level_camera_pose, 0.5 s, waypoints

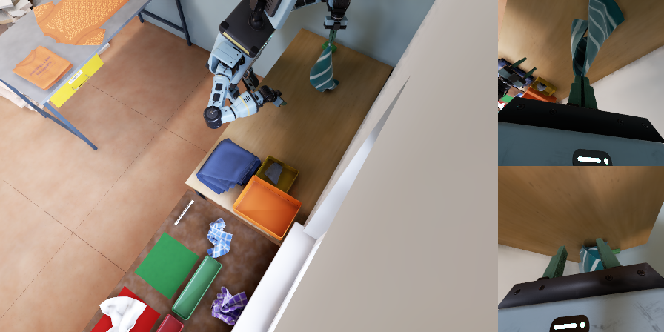R 148 1529 1075, 48 80 36, -60 0 80, 55. L 414 1281 1287, -5 96 -28, 100 5 1, 3. Base. Camera 1725, -3 92 39, 100 3 0
R537882519548580536440500580055 L603820572495596472600505501003 B500500500

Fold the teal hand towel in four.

R537882518 L606806570490596474597516519000
